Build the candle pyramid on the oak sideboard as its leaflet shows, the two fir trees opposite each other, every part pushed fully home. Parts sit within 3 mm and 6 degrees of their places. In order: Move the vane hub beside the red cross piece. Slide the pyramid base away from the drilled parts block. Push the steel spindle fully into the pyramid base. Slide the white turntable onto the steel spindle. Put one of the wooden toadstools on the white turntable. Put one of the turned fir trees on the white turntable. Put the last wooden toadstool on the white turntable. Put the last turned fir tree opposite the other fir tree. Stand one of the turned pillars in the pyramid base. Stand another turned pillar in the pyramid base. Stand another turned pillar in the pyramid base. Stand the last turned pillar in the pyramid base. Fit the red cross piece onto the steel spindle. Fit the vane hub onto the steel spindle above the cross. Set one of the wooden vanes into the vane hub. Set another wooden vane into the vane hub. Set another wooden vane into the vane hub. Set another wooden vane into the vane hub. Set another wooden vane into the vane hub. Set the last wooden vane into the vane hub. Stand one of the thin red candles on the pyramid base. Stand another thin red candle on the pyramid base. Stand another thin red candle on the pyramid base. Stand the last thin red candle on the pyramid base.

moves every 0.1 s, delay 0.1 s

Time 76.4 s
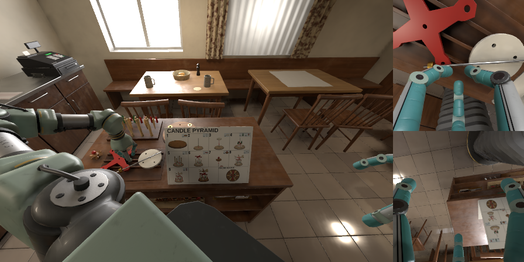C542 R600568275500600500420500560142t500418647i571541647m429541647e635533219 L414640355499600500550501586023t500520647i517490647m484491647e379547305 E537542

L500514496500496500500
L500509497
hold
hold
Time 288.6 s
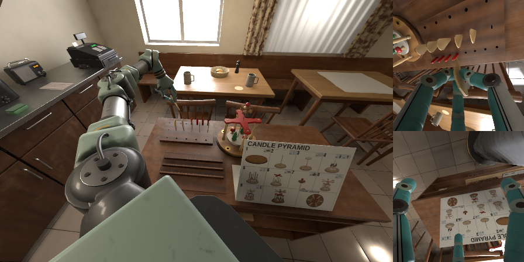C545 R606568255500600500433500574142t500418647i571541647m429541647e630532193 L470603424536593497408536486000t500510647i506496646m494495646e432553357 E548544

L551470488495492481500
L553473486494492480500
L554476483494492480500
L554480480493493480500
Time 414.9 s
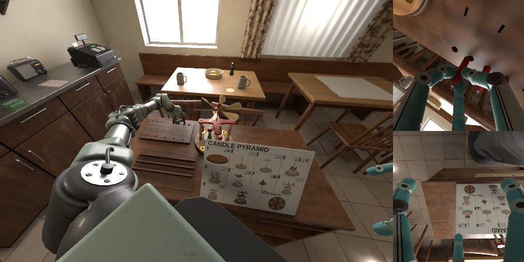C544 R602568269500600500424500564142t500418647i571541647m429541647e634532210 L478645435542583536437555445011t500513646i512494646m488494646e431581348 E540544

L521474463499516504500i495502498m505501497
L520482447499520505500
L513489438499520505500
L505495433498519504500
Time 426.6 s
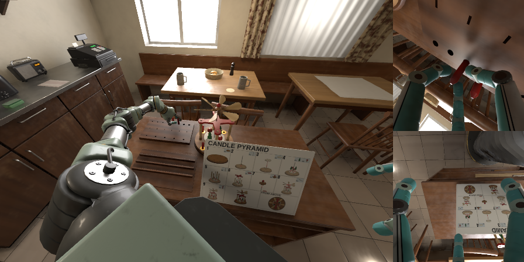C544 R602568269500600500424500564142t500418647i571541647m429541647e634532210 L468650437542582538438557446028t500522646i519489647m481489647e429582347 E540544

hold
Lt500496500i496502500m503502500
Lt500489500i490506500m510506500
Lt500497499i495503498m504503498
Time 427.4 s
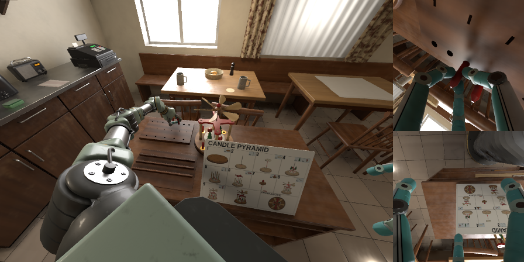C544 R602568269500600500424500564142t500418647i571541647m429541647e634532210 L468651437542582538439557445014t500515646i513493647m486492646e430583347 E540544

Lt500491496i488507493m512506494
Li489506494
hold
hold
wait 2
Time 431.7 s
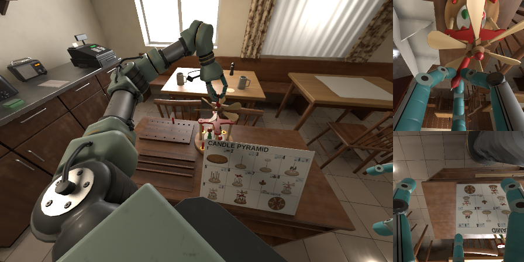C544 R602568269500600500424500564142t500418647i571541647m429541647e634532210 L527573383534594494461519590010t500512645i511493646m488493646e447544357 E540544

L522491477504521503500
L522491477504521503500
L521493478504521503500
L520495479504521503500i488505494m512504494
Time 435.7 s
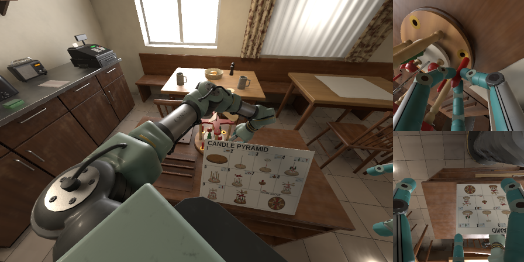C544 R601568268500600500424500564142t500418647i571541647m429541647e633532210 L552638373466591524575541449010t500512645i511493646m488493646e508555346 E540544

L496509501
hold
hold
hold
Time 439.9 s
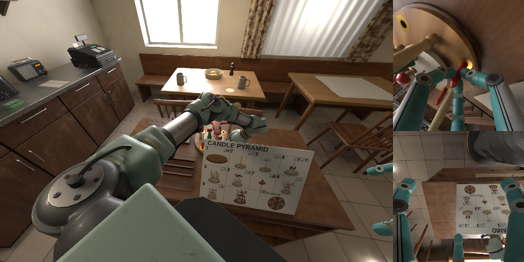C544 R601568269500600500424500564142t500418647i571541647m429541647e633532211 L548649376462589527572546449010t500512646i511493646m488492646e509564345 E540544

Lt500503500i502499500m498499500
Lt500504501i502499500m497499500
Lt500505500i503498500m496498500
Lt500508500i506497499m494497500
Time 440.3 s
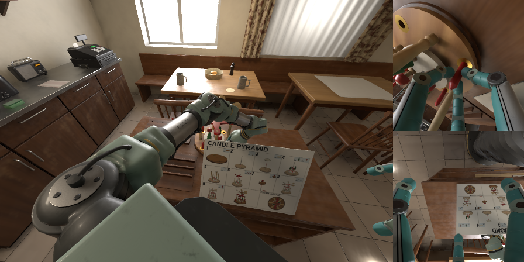C544 R601569269500600500424500564142t500418647i571541647m429541647e633532210 L548650376462589526572546448016t500515646i514491647m486491646e509564345 E540544

Lt500507501i506497500
hold
hold
hold
hold
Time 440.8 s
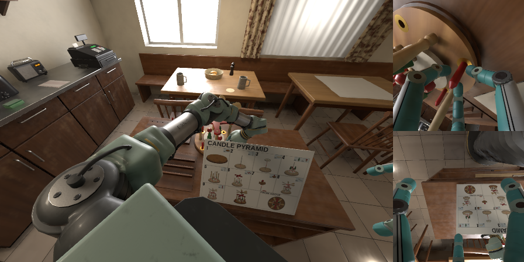C544 R601568269500600500424500564142t500418647i571541647m429541647e633532211 L548650376462589526572546448029t500523647i519488647m481488646e509564345 E540544

L502489497t500499500i500501500m500501501
L506479493
L510466487500501500500e505483499
L512458482500502500500e504476499
L514451478500503500500
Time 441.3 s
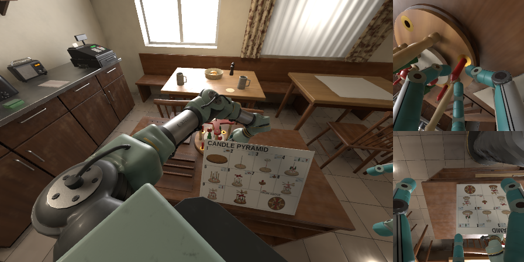C544 R601568268500600500424500564142t500418647i571541647m429541647e633532210 L550644374462589527572546448029t500522647i520489646m480489647e510560345 E540544

L515448476501503500500
L517446475501504500500
L518446475500504500500
L517444478500505501500
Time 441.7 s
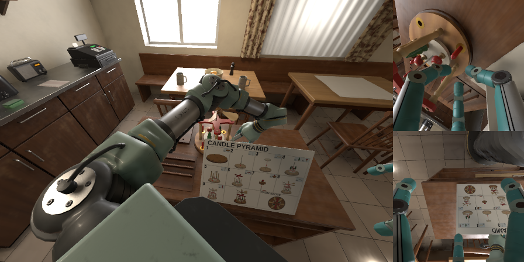C544 R601568268500600500424500564142t500418647i571541647m429541647e633532210 L556627366464589529570546446028t500522647i520489646m481489647e512547344 E540544

L514443482500505501500
L505443489501505501500
L495444495501505500500
L484447503501506500500
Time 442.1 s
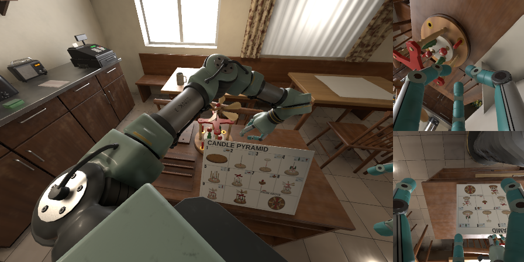C544 R601568269500600500424500564142t500418647i571541647m429541647e633532211 L561607360465588532566547442028t500522647i520489646m481489647e514533340 E540544

L475451510501506500500
L465459517500506501500
L457466523500506501500e458478514
L449475528501506501500
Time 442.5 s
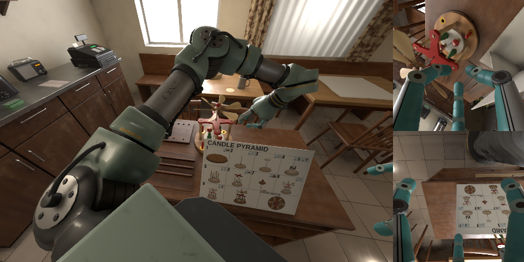C544 R601568269500600500424500564142t500418647i571541647m429541647e633532211 L555590363468588535561548437028t500522647i520489646m481489647e505519341 E540544

L445481532501506501500
L442486535501505501500
L441490536501505501500
L441494536501505501500
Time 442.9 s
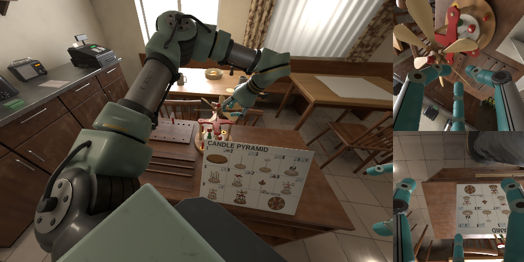C544 R602569269500600500424500564142t500418647i571541647m429541647e633532210 L537583374470587538556549433028t500522647i520489646m481489647e486514347 E540544

L442499536501505501500
L444503536501504501500
L446507536501504501500
L448509535501504501500
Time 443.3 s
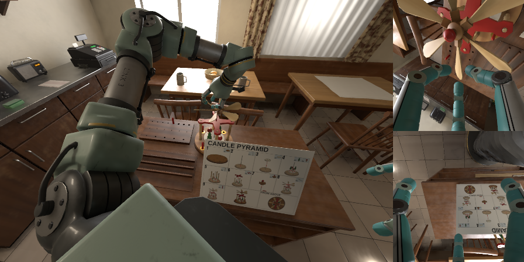C544 R602569269500600500424500564142t500418647i571541647m429541647e634532211 L517582387471586541552550431028t500522647i520489646m481489647e466514350 E540544

L450511535501505500500e457522506
L452514534501505500500e459528506
L454518534501505501500e463530505
L456522533501504501500e470527503
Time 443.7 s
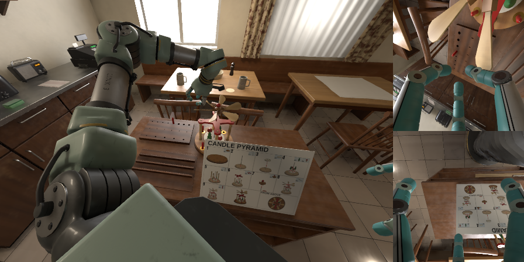C544 R602569269500600500424500564142t500418647i571541647m429541647e634532210 L499586400473586543547551428028t500522647i520489646m481489647e449520352 E540544

L458525532502504501500
L460530530502504501500
L463532528502505501500
L465535527501505501500
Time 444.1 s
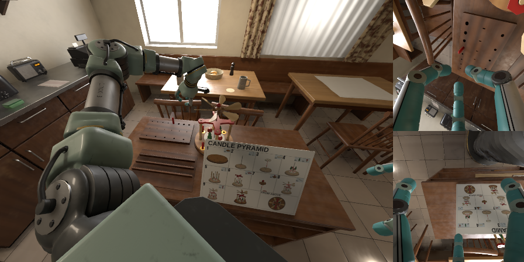C544 R602568269500600500424500564142t500418647i571541647m429541647e634532210 L484595412475585546543552426028t500522647i520489646m481489647e438529352 E540544

L467538526501505501500
L469541524502505501500e489533502
L472544521502505501500
L476548517502505501500
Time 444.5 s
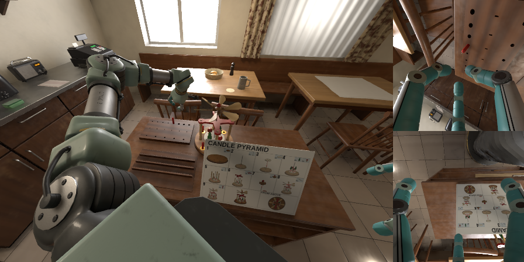C544 R602568269500600500424500564142t500418647i571541647m429541647e634532210 L472609423476584548538554425028t500522647i519489646m481489647e432539353 E540544

L481550514502505500500
L484551512501504500500
L486549511501504500500
L489541510
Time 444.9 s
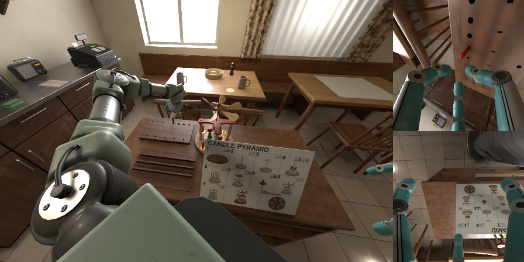C544 R602568269500600500424500564142t500418647i571541647m429541647e634532210 L465627429478583551533555423028t500522647i519489646m481489647e431549353 E540544

L491531509501502500500
L496517505501502500500
L498507501501501500500
hold
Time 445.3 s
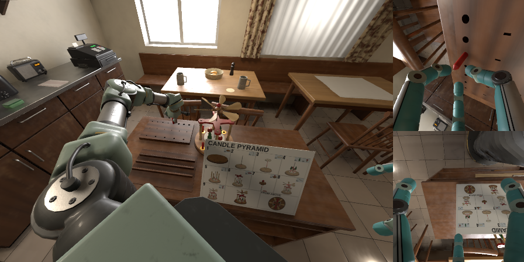C544 R602568269500600500424500564142t500418647i571541647m429541647e634532210 L461640433479583552531556423028t500522647i519489646m481489647e434556354 E540544

hold
hold
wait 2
L501497498
hold
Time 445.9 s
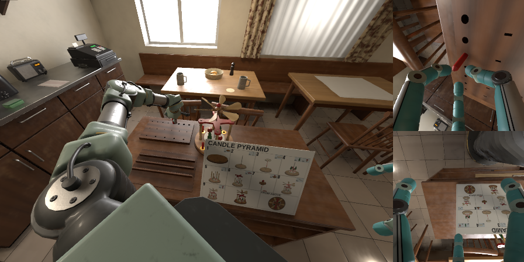C544 R602568269500600500424500564142t500418647i571541647m429541647e634532210 L461641433480583552531556423028t500522647i519489646m481489647e434557354 E540544

hold
hold
L499505502
L498512507
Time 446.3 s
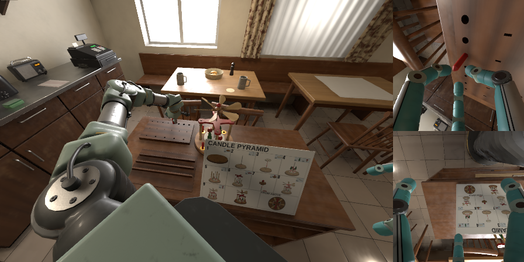C544 R602568269500600500424500564142t500418647i571541647m429541647e634532210 L462641433480583552531556423028t500522647i519489646m481489647e434556354 E540544

L496518510
L496518511
L495515510
L497511507
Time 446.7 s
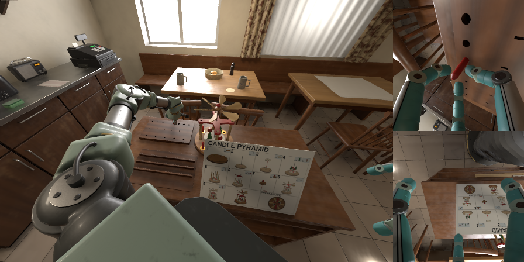C544 R602568269500600500424500564142t500418647i571541647m429541647e634532210 L460647437479583552531556423028t500522647i519489646m481489647e438561355 E540544

L498506503
hold
hold
Lt500496500i496502500m505502500
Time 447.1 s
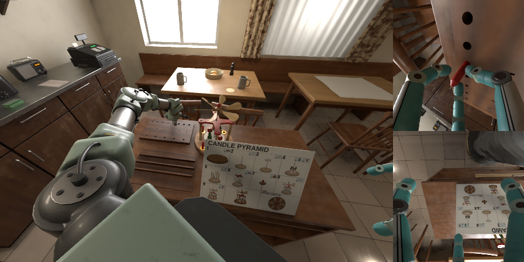C544 R602568269500600500424500564142t500418647i571541647m429541647e634532210 L459650438480583552531556423028t500522647i519489646m481489647e441564355 E540544

Lt500489500i490505500m510506500
Lt500497499i496502499m505503498
Lt500498500i498501500m503502499
Lt500499500i499501500m502501499
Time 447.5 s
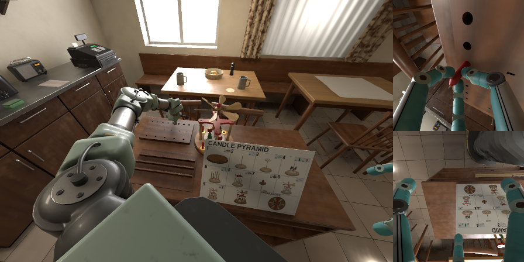C544 R602568269500600500424500564142t500418647i571541647m429541647e634532210 L460650438480583552531556423015t500515646i514492646m487493647e441564355 E540544

Lt500494499i494503498m507503498
Lt500491496i490506495m510506495
Lt500491496i488507494m512506494
hold
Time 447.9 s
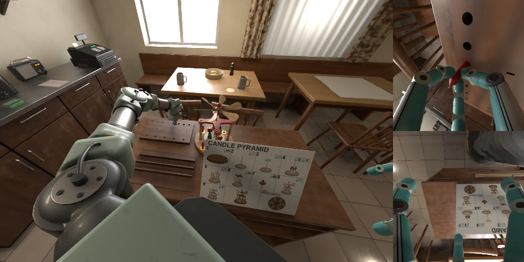C544 R602568269500600500424500564142t500418647i571541647m429541647e634532210 L460650438480583552531556423011t500513646i513493646m489494646e441564355 E540544

Li489506494
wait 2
L500492499i489505494
L500485499
L500475498
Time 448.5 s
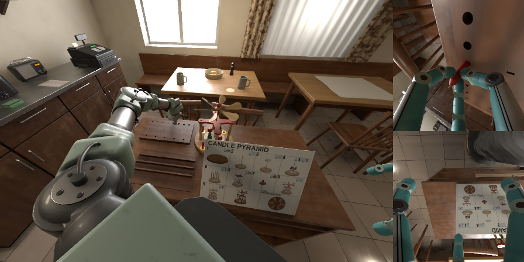C544 R602568269500600500424500564142t500418647i571541647m429541647e634532210 L460649439480583552531556423010t500512646i513493646m489494646e441564355 E540544

L499468497
L497460497
L495453495
L489447491501501501500
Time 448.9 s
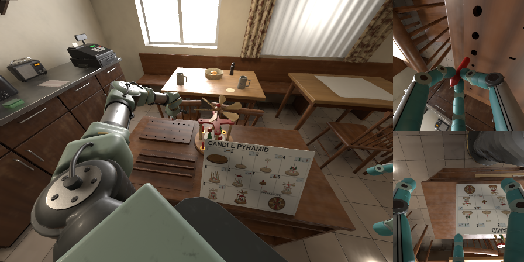C544 R602568269500600500424500564142t500418647i571541647m429541647e634532210 L459638438480583552530556423010t500512646i513493646m489495646e437558355 E540544

L484443487
L480442484501501501500
L479442484502501500500
L479442484502501501500
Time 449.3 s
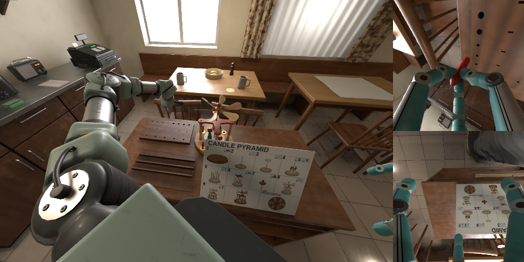C544 R602568269500600500424500564142t500418647i571541647m429541647e634532210 L454619434480582554529557423010t500512646i513493646m489495646e425549351 E540544

L479442484502502501500t500494497i488505494m512504494
L480442484
L479442484501501501500
L479442484501501501500
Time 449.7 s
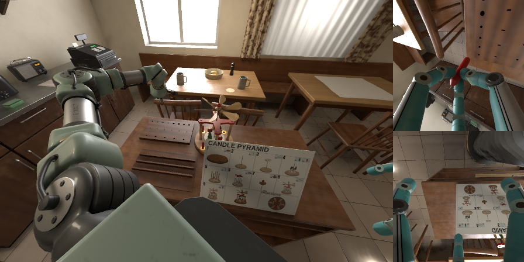C544 R602568269500600500424500564142t500418647i571541647m429541647e634532210 L446599429481581556527559424010t500512646i512493646m489494646e413544344 E540544

L479442484502501501500
L480444485502501501500
L481447486502501501500
L485457488
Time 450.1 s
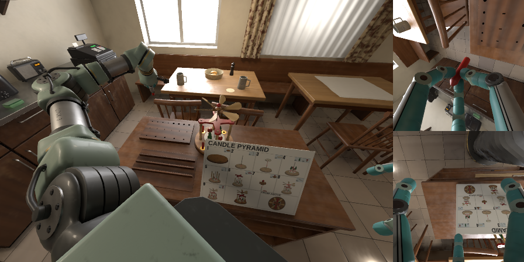C544 R602568269500600500424500564142t500418647i571541647m429541647e634532210 L439579425481579558525561425010t500512646i512493646m489494646e405544338 E540544

L489467491
L494481494500500501500
hold
hold
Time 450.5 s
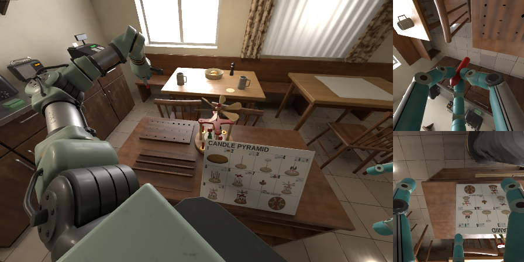C544 R602568269500600500424500564142t500418647i571541647m429541647e634532211 L435569422481579558524561425010t500512646i512493646m489494646e403544336 E540544

hold
Li488504494m513503494
B501497501
B503493502
B505488503
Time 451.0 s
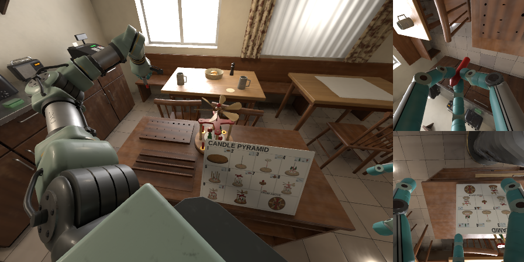C544 R602568269500600500424500564142t500418647i571541647m429541647e634532210 L435569422481579558524561425010t500511646i512493646m489494646e403543336 E540544

B507483504
B509478505
B511473507
B512468508
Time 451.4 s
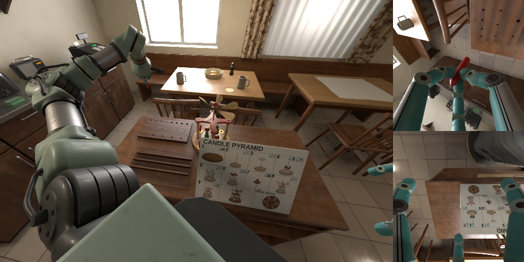C544 R603568269500600500424500564142t500418647i571541647m429541647e633533210 L436569422481579559524562425010t500511645i512493646m489494646e403543337 E540544

B514463509
B516459510
Lt500496498m513504493 B519455511
B520452512
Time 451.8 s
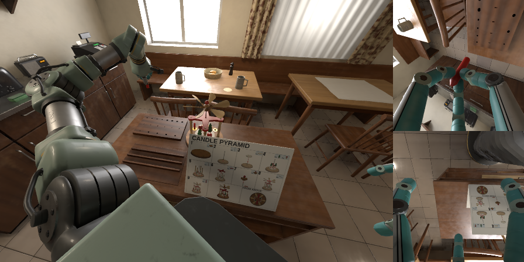C544 R602568269500600500424500564142t500418647i571541647m429541647e633533210 L436569422481579559524562425010t500511645i512493646m489494646e402543337 E540544

B521448513
B523444514
B524441515
B525439515
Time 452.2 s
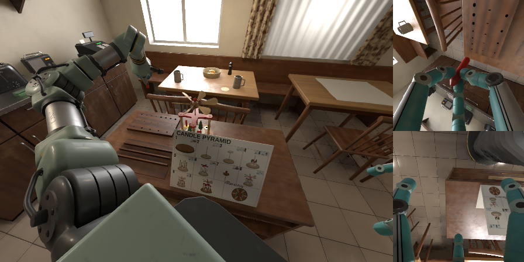C544 R602568269500600500424500564142t500418647i571541647m429541647e631532210 L436569422481579558524562425010t500511646i513493646m489494646e401543338 E540544

B526436516
B527434516
B528432517
B529431517
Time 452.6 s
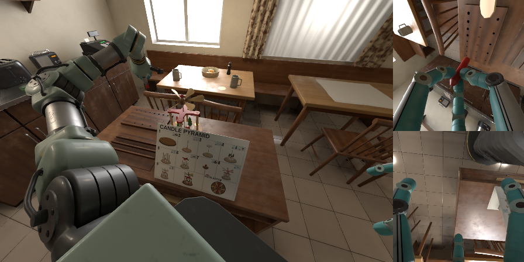C544 R602568269500600500424500564142t500418647i571541647m429541647e631532211 L435569422481579559524562425010t500511646i513493646m489494646e400543338 E540544

B529430518
B529429518
B529429518
B529429518
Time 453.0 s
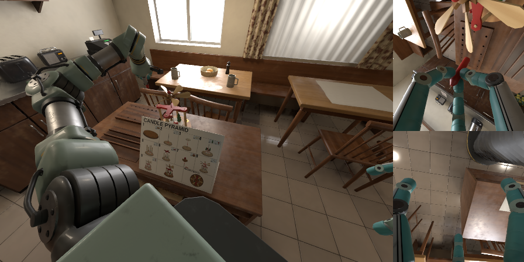C544 R602568269500600500424500564142t500418647i571541647m429541647e630532211 L435569422481579558524562425010t500511646i513493646m489494646e400543338 E540544

B529429517
B529430517
B529431517
B528433517
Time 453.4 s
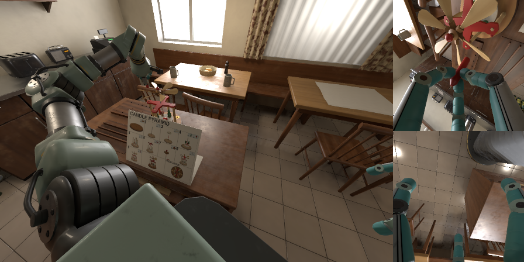C544 R602568269500600500424500564142t500418647i571541647m429541647e630532211 L435569422481579559524562425010t500511646i513493646m489494646e400543338 E540544

B527435517
B526437516
B525439515
Lt500497499m514503493 B523442514
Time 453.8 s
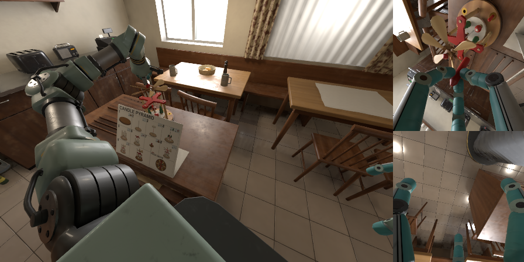C544 R602568269500600500423500564142t500418647i571541647m429541647e630532211 L435569422481579559524562425010t500511646i513493646m489494646e400543338 E540544

B522446514
B521449513
B519452512
B517456511
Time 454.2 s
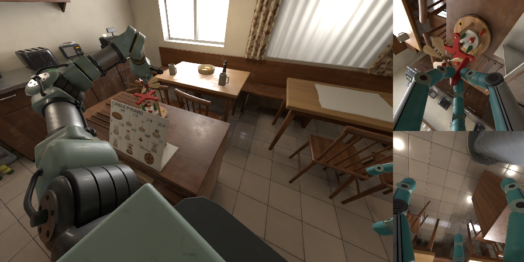C544 R602568269500600500424500564142t500418647i571541647m429541647e631532211 L435568422481579559524562425010t500512646i513493646m489494646e400543338 E540544

B516461510
B514466508
B512470507
B510474506
